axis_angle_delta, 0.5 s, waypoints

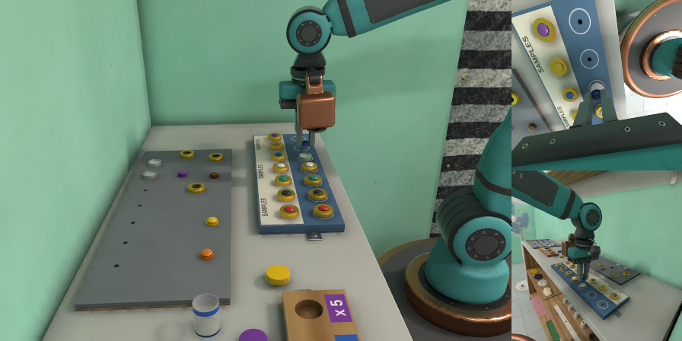R 441 19 62, 0 0 -100, -98 -18 0, 15. Camera 401 948 414, 14 -90 -42, -99 -15 -2

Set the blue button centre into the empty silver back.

position: -0.1 -0.1 -2.4; gripper: 1.0
